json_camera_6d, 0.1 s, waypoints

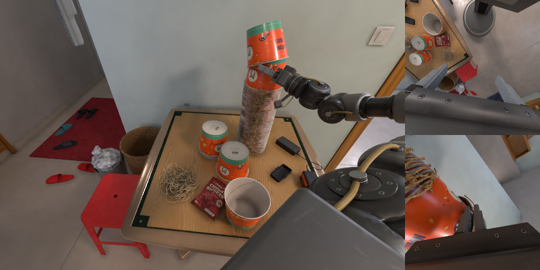R 226 -252 706, -68 -58 45, -58 5 -81, 8. L -191 -89 179, 0 75 66, -78 42 -47, 110. Camera 744, 0 -75 -66
{"right": {"position": [0.226, -0.252, 0.706], "rotation": [-0.449, 0.813, 0.370, -0.578, 0.051, -0.814], "gripper": 0.008}, "left": {"position": [-0.191, -0.089, 0.179], "rotation": [0.632, 0.513, -0.581, -0.775, 0.418, -0.474], "gripper": 0.110}}

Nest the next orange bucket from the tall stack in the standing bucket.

{"right": {"position": [0.216, -0.257, 0.713], "rotation": [-0.395, 0.764, 0.509, -0.694, 0.115, -0.711], "gripper": 0.009}, "left": {"position": [-0.191, -0.090, 0.180], "rotation": [0.632, 0.512, -0.581, -0.775, 0.418, -0.475], "gripper": 0.110}}
